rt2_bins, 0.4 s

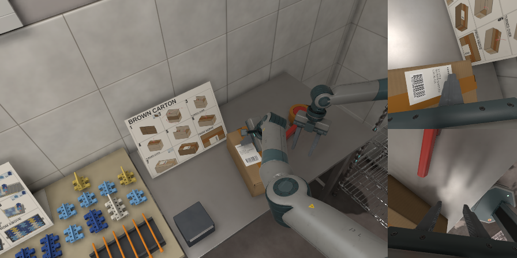R 589 -279 92, -4 26 -96, -99 -17 0, 60. L 786 -136 122, 49 -7 -87, 78 -41 47, 0. Base. Camera 375 471 1077, 50 -42 -76, -72 -69 -10

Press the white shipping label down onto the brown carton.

0 128 128 128 128 128 128 136 99 144 128 128 128 128 255 128 128 128
